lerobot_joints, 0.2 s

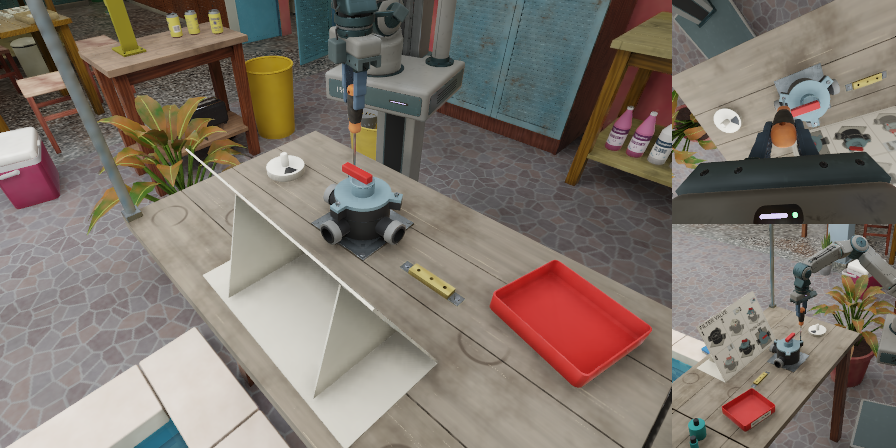R joints 20 54 78 88 -54 82 -89, 561 219 262, 1 -1 -100, 50 87 0, 30. Torso joints 593. Camera 1201 613 581, -63 -44 -65, -55 83 -3
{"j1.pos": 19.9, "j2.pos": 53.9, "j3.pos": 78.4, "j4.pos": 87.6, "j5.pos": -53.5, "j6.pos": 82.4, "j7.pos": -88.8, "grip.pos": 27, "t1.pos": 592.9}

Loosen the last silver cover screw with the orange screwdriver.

{"j1.pos": 20.4, "j2.pos": 55.0, "j3.pos": 80.6, "j4.pos": 87.1, "j5.pos": -54.6, "j6.pos": 83.8, "j7.pos": -102.3, "grip.pos": 18, "t1.pos": 592.9}
